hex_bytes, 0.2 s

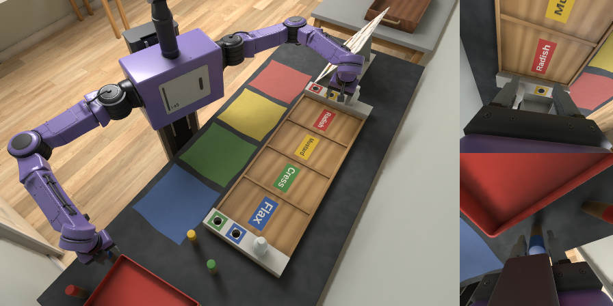R -425 928 227, 0 100 0, -77 0 -64, 44. L 425 818 820, 13 97 22, -86 0 51, 68. Base. Camera 1800, -2 83 56, 100 3 0

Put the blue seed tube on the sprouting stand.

8037FF805800800800FF4800800800800800800480800800800
